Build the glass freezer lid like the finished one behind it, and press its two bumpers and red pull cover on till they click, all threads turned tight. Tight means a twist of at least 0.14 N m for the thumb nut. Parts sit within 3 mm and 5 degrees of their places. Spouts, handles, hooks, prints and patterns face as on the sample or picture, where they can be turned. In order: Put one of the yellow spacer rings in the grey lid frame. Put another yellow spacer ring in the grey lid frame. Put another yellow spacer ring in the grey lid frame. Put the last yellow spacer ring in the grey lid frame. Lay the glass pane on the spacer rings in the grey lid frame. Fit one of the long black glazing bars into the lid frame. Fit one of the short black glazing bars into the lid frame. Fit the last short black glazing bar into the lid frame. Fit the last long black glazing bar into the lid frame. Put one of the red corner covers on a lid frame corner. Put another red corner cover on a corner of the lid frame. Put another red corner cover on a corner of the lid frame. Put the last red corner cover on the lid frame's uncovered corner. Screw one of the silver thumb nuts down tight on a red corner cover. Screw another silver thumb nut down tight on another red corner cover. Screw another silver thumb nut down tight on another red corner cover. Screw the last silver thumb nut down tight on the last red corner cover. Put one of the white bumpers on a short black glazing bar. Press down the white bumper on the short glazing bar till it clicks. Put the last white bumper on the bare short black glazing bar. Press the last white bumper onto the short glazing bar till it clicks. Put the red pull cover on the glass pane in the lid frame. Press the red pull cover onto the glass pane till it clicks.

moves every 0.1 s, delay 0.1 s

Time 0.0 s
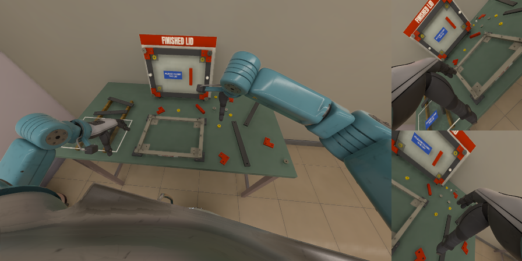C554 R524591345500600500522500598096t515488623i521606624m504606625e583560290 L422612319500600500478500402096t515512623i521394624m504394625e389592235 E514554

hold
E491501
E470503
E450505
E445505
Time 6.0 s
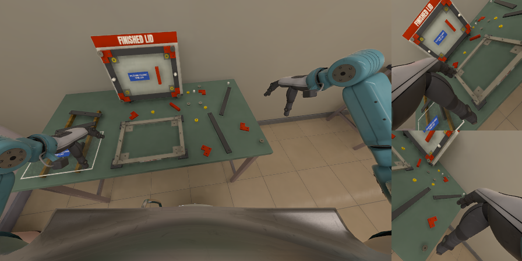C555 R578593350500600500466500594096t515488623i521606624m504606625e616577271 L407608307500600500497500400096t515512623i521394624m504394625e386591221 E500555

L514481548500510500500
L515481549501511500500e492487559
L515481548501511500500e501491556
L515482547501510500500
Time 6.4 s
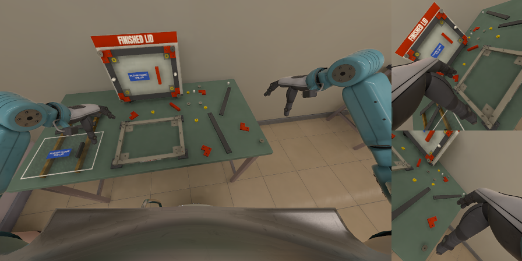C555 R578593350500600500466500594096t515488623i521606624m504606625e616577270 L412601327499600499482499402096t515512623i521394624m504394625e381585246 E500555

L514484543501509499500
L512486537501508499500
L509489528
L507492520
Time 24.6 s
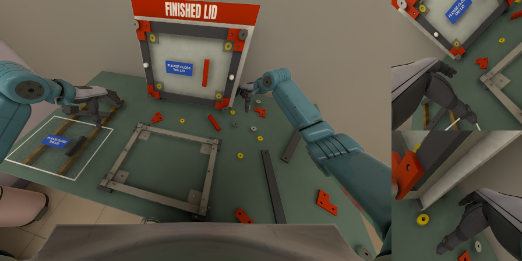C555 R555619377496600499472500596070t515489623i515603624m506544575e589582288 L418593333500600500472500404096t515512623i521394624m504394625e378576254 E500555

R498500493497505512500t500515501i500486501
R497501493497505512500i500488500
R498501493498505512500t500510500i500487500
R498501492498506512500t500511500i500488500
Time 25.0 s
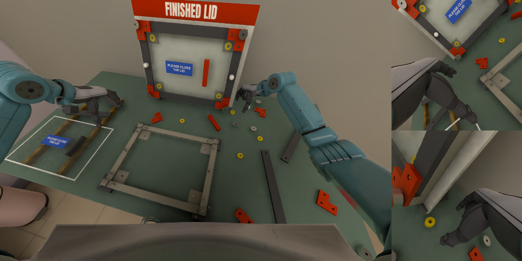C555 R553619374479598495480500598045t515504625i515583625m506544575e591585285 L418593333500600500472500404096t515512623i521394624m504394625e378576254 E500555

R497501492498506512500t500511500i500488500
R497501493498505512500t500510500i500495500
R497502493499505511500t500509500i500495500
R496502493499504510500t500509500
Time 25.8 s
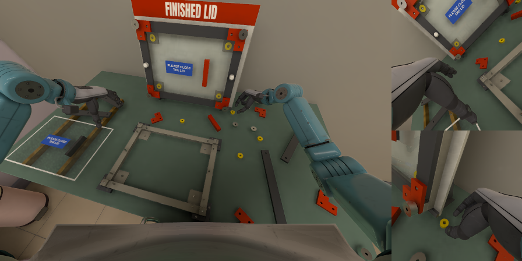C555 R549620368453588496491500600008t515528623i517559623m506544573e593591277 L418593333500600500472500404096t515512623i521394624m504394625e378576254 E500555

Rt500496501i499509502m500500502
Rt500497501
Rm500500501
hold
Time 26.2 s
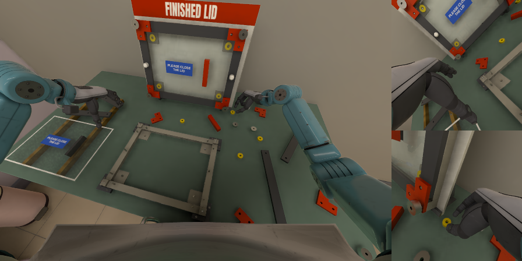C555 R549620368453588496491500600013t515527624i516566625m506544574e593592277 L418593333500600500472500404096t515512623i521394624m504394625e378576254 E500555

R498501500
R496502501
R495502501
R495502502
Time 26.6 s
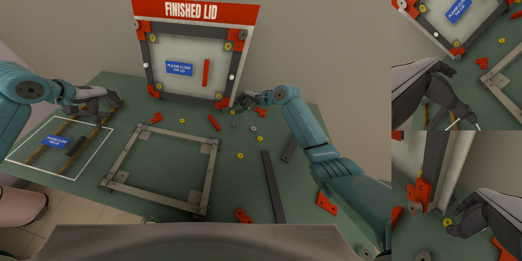C555 R547620368453588496491500600016t515525624i516568625m506544574e592592277 L418593333500600500472500404096t515512623i521394624m504394625e378576254 E500555

R495502502
R495502501
R496503501
R498504500
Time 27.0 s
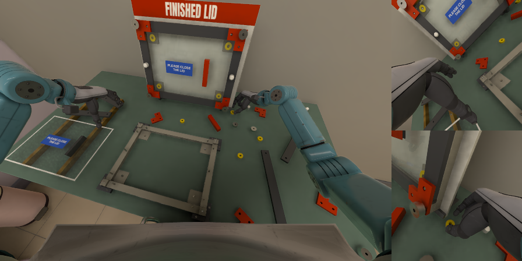C555 R545621368453588496491500600016t515525624i516568625m506544574e590592278 L418593333500600500472500404096t515512623i521394624m504394625e378576254 E500555

R499505500
R500506500
R500507500
R500506500
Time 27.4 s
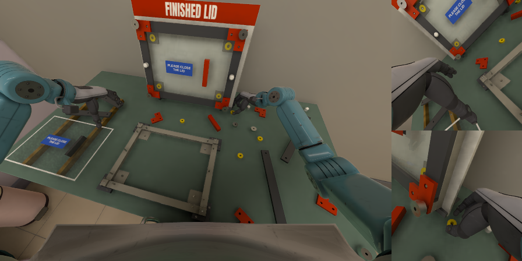C555 R545623368453588496491500600016t515525624i516568625m506544574e590593278 L418593333500600500472500404096t515512623i521394624m504394625e378576254 E500555

R500506500
R500506500
R500500500
hold
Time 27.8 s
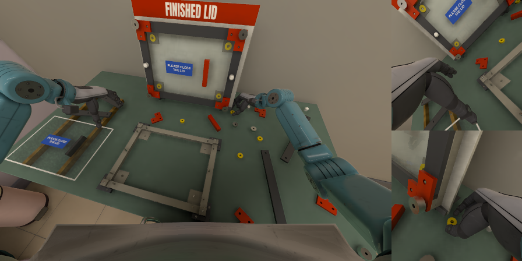C555 R545624369453588496491500600016t516525624i516568625m506544574e590593278 L418593333500600500472500404096t515512623i521394624m504394625e378576254 E500555

Rt499500500
R500500499t499500500
hold
hold
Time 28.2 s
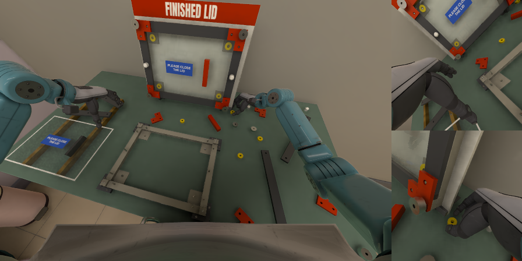C555 R545624368453588496491500600015t515526624i516568625m506544574e590593278 L418593333500600500471500404096t515512623i521394624m504394625e378576254 E500555

Rt499499500
Rt499503500i499498500
Rt500505500i500496500
R500501500i500496500
R500501500t500505500i500495500
Rt499504500i500496500
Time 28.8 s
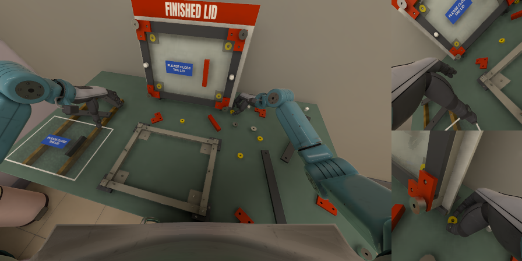C555 R545624368453588496491500600009t516530625i515564625m506543574e590593278 L418593333500600500472500404096t515512623i521394624m504394625e378576254 E500555

Rt499500500i500499500
Rt500504499i501496499m500500499
Rt500507498i501494498m500500497
hold
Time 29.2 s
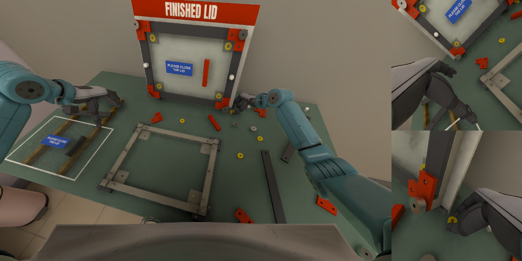C555 R545624368453588496491500600007t516531625i516563625m506544573e590593278 L418593333500600500472500404096t515512623i521394624m504394625e378576254 E500555

Rt500507498i501494498m500500497
Rt499505499i500496499m500500497
Rt499504499m500500497
Rm500500497
hold
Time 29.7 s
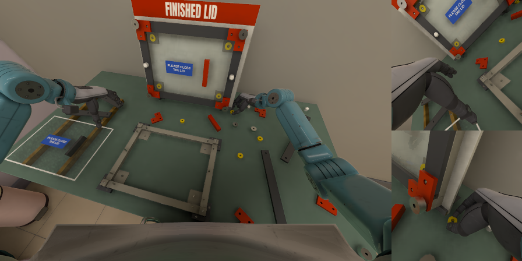C555 R545624368453588496491500600007t516531624i515563625m507544568e590593278 L418593333500600500472500404096t515512623i521394624m504394625e378576254 E500555

R505496497t500505499i501495499
R513489493t500506499m500500499
R520480486t500504499i501496499
R523473477
R516471468m500500501
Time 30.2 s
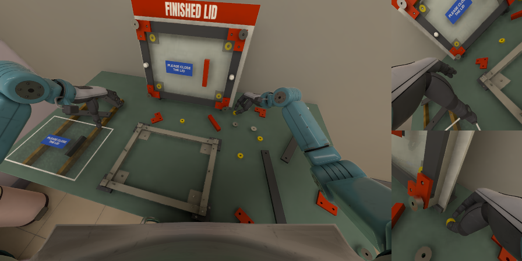C555 R551619364453588496491500600002t516535624i516559624m507544567e597592273 L418593333500600500471500404096t515512623i521394624m504394625e378576254 E500555

R503473461t500501500
R494481465t499501501i499499501m500500507
R494491482t499502501
Rt500503501i500498501
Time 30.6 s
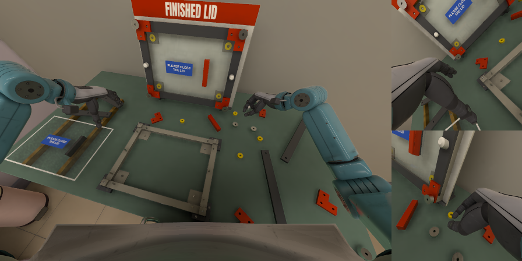C555 R553609350454589496491500600001t515536624i516559625m507543571e604592265 L418593333500600500471500404096t515512623i521394624m504394625e378576254 E500555

R499500501500499501500t500505500i501496500
R500500500t500505500i501495500
Rt500505500i501495500
R500500500i500495500
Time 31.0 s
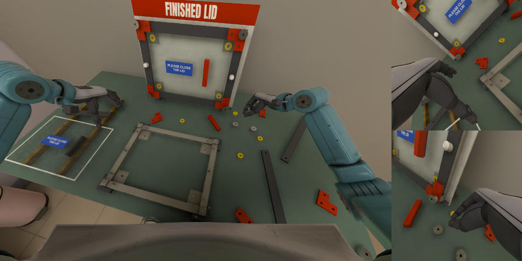C555 R553609350453588496491500600000t515541625i517555626m507544574e604592265 L418593333500600500472500404096t515512623i521394624m504394625e378576254 E500555

Rt500505498i500496498
Rt500509497i501492497m500500497
Rt500506498i501495498
Rm500500497
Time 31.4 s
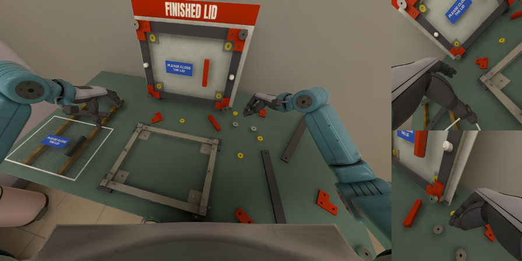C555 R553609350453588496491500600000t515543624i516553625m507544572e604592265 L418593333500600500471500404096t515512623i521394624m504394625e378576254 E500555

Rm500500497
Rt500502499i500499500m500500499
Rt500488502i499512503m499499512
Rt499469503i503533503m498509536
Rt500453500i504540500m499538551
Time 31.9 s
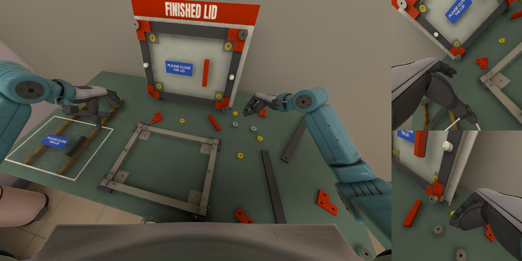C555 R553609350453588496491500600000t515536626i516561628m506542578e604592265 L418593333500600500472500404096t515512623i521394624m504394625e378576254 E500555

Rt502464499i505537496m501560540
Rt501474496i506522496m502551518
Rt500487497i504513497
Rm500510499
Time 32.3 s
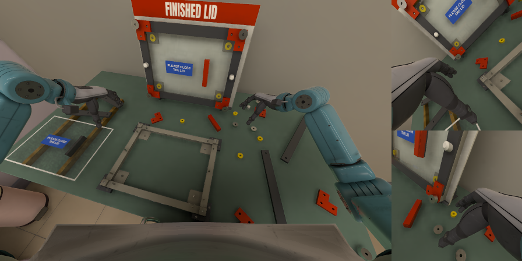C555 R552609350453588496491500600094t515492624i522603625m506600626e604592265 L418593333500600500472500404096t515512623i521394624m504394625e378576254 E500555

Rt500501500i501499500m500501499
R500501502500503498500t500508501i500493501m500494500
R500503505500508495500t500512501i500489500m500488500
R500504506500511492500t500513500m500488500
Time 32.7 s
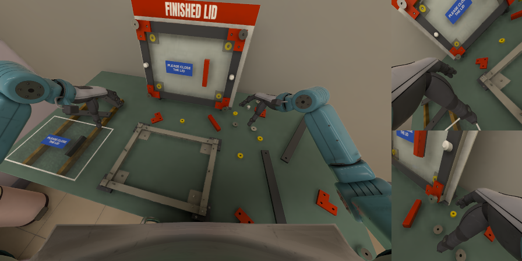C555 R553609351455589497494500600089t515494624i523597627m506600625e603592265 L418593333500600500472500404096t515512623i521394624m504394625e378576254 E500555

R501505507500512491500t500511500i501496498m500488500
R501505508499512491500t500511500i501494499m500488500
R500505508499512492500t500514500i500489500m500488500
R500505508499512492500t500512500i500488500m500488500
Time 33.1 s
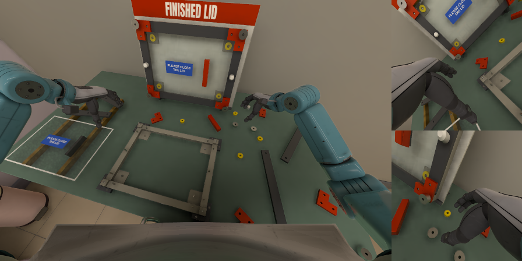C555 R553611354466594503511500599062t515509625i524588625m506584625e599593269 L418593333500600500472500404096t515512623i521394624m504394625e378576254 E500555

R499505507498512492500t500510500i500488500m500488500
R499505508498512492500t500509500i500488500m500493500
R499505508498512492500t500502500i500495500m500494500
R499505508497512492500t500503500i500495500
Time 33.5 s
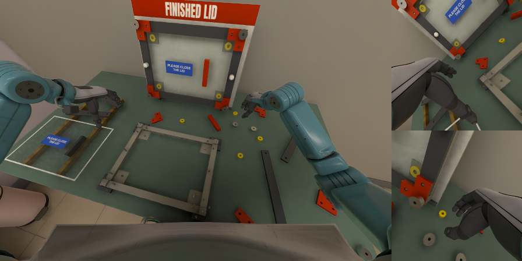C555 R553613357477597506526500596037t515521625i524574625m506572626e595594272 L418593333500600500472500404096t515512623i521394624m504394625e378576254 E500555

R498505508497512492500i500498500m500498500
R497505509496512492500t500506499i500496499m500497499
R497505509496512492500t500501500i500499500m500499500
R496505508496512492500t500504499i500497500m500497499
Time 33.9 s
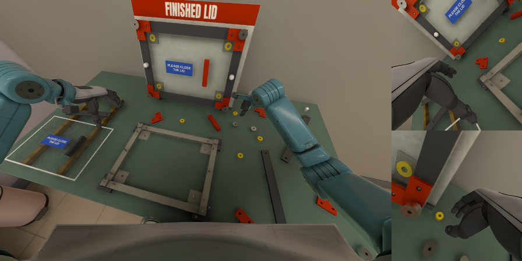C555 R553616360489599505543500590029t515525624i524569625m506569625e587593279 L418593333500600500472500404096t515512623i521394624m504394625e378576254 E500555

R495505508496512493500t500499500i500500501m500501500
R495504508497509495500
R495504507i500501500
R494504506
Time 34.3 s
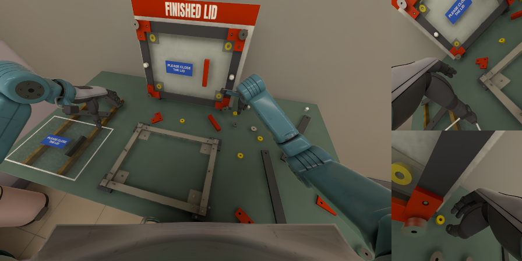C555 R552618364499600500557500582027t515526624i524569626m506568625e578591285 L418593333500600500472500404096t515512623i521394624m504394625e378576254 E500555

R494505506
R495503504
R497501502
hold
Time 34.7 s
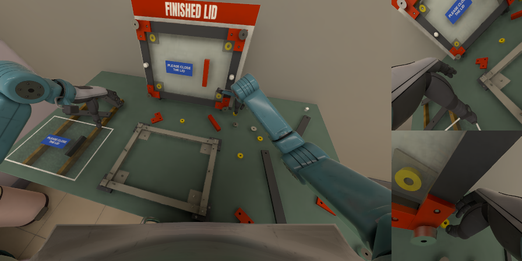C555 R549619366500600500558500582029t515525624i524569626m506569625e575590287 L418593333500600500472500404096t515512623i521394624m504394625e378576254 E500555

hold
R500501500
R499503500
R498504501
R498505501
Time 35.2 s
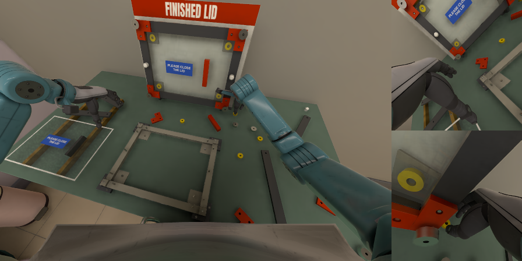C555 R549620366500600500558500582029t515525624i524569626m506569625e574591287 L418593333500600500472500404096t515512623i521394624m504394625e378576254 E500555

R499505501
R500506500
R500506500
R500506499
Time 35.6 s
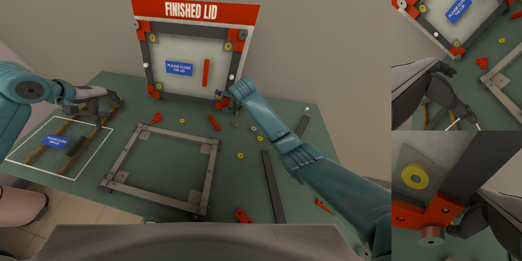C555 R548622366500600500558500582029t515525624i524569626m506569625e574591286 L418593333500600500472500404096t515512623i521394624m504394625e378576254 E500555

R500506499
R500506500
R500506500
R500500500
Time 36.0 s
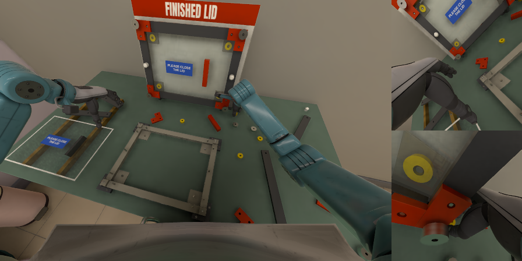C555 R548624366500600500558500582029t515525624i524568625m506569625e574592286 L418593333500600500472500404096t515512623i521394624m504394625e378576254 E500555

hold
hold
hold
hold
hold
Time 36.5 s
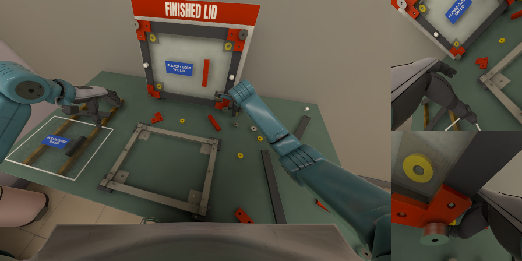C555 R548624366500600500558500582029t515525624i524569625m506569625e574592286 L418593333500600500472500404096t515512623i521394624m504394625e378576254 E500555

hold
Rt500502500i500497500m500498500
R499501500t500504500i500495500m500496500
Rt500504500i500495500m500496500
Rt500504500i500494500m500496500
Rt500504500i500494500m500496500
Rt500504500i500494500m500496500
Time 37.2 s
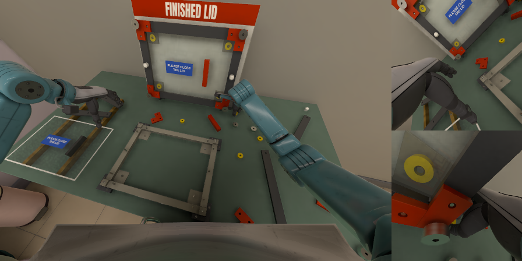C555 R548624366500600500558500582019t515529624i524563626m506564625e574592286 L418593333500600500472500404096t515512623i521394624m504394625e378576254 E500555

R500501500t500499500i500499499m500495500
Rm500495500
Rt500503499i499497499m500500499
Rt501508498i499494499m500500499
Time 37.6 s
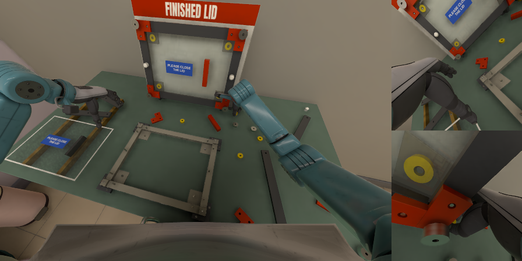C555 R548624366500600500558500582016t515529624i524561625m506560626e574592286 L418593333500600500472500404096t515512623i521394624m504394625e378576254 E500555

Rt501509498
Rm500498499
hold
hold
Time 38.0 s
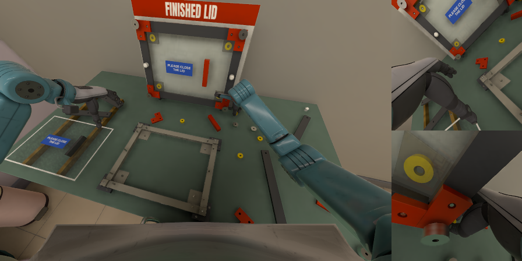C555 R548624366500600500558500582014t515530624i524560626m506560625e574592286 L418593333500600500471500404096t515512623i521394624m504394625e378576254 E500555

R509493495
R518484489
R524474481
R521470472
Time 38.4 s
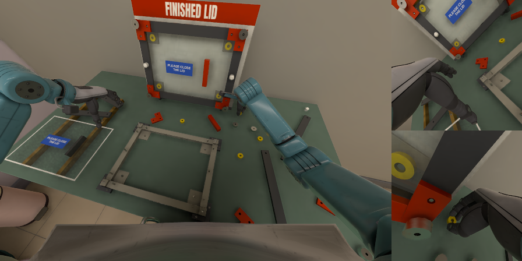C555 R554618362499600501558500582014t515531624i524560626m506560625e580592283 L418593333500600500471500404096t515512623i521394624m504394625e378576254 E500555

R509471463
R496475460499499500500
R489484469499492500500
R489493481499485499500
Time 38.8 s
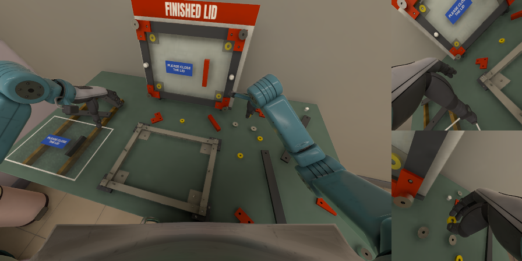C555 R555608347499600501554500584014t515531624i524560626m506560625e586594278 L418593333500600500471500404096t515512623i521394624m504394625e378576254 E500555

R490497488499482499500e513499493
R489498490499481500500e513498494
R488498490499481501500
R488498490500481501500
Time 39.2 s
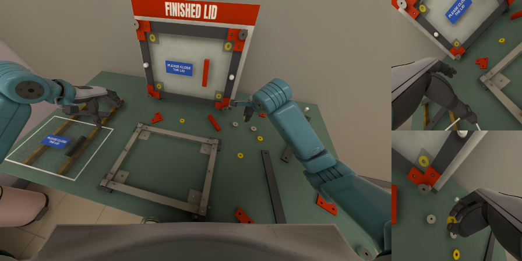C555 R551607342500600500529500596014t515531624i524560626m506560625e591594275 L418593333500600500471500404096t515512623i521394624m504394625e378576254 E500555

R489498490500481500500
R488499491500481500500
R488499491500481500500
R488499491499481500500
